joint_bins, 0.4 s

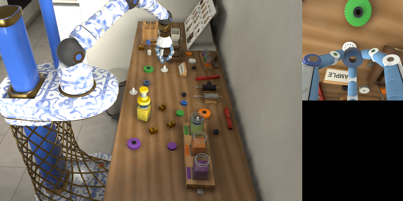R joints -47 59 6 70 -6 51 -21, 433 446 75, 0 0 -100, 26 97 0, 34, tips 0 -25 146, 22 13 146, -20 11 146. Torso joints 580. Base. Camera 415 -1000 943, -3 77 -63, 100 4 1

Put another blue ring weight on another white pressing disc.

133 133 130 128 124 123 114 34 128 126 129 131 130 130 124 130 130 128 128 128 128
